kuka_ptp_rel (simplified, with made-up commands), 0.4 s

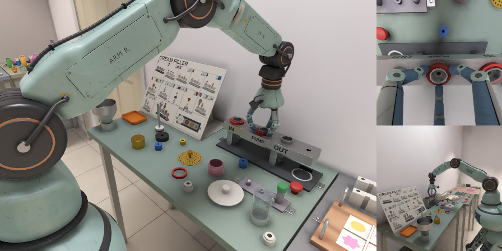R joints 31 49 65 4 59 -70, 539 -329 120, 1 -1 -100, 80 61 0, 47, tips 0 -33 146, 27 15 146, -26 15 146. Torso joints 285. Base. Camera -219 -379 519, 81 35 -48, 40 -92 0

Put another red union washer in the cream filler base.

PTP_REL {A1 0.01, A2 -0.11, A3 -0.08, A4 -0.01, A5 0.18, A6 0.01}
GRIP(51.4)
SET_thumb({thumb_x 0.0, thumb_y -9.2, thumb_z 1.4})
SET_index({index_x 11.0, index_y 6.0, index_z 2.6})
SET_middle({middle_x -10.9, middle_y 5.9, middle_z 2.5})
